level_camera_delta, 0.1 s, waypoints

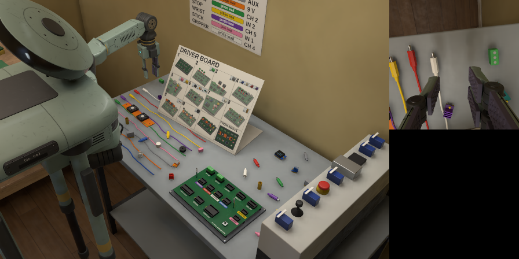R -205 907 1511, 0 100 -2, 82 1 57, 35. Base. Camera 995, 0 63 77, 100 0 0

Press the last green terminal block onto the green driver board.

R536517548502480501500 B500499500
